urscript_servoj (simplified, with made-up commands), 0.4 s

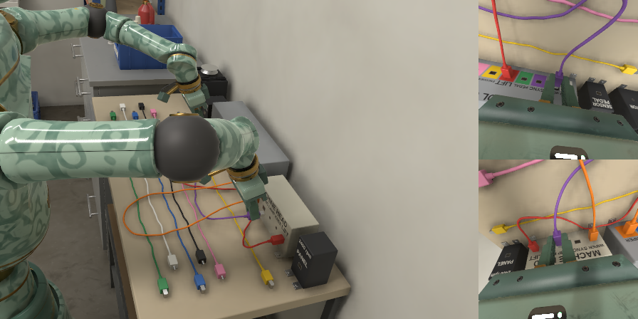R joints 114 29 -124 93 -113 64 -130, 581 -167 73, 31 0 -95, 0 100 0, 14. L joints 93 46 -94 96 -134 84 -150, 579 245 74, 32 0 -95, 0 100 0, 14. Torso joints 307. Base. Camera 211 -843 705, 36 76 -54, 93 -35 12
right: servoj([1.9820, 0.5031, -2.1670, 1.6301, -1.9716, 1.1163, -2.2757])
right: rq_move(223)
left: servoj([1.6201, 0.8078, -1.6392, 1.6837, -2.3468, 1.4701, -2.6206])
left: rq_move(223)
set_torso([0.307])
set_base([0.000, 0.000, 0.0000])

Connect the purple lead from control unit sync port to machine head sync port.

right: servoj([1.9705, 0.4663, -2.1593, 1.6160, -1.9761, 1.1217, -2.2505])
right: rq_move(255)
left: servoj([1.6150, 0.7739, -1.6428, 1.6794, -2.3609, 1.4760, -2.5896])
left: rq_move(254)
set_base([0.000, 0.000, 0.0001])
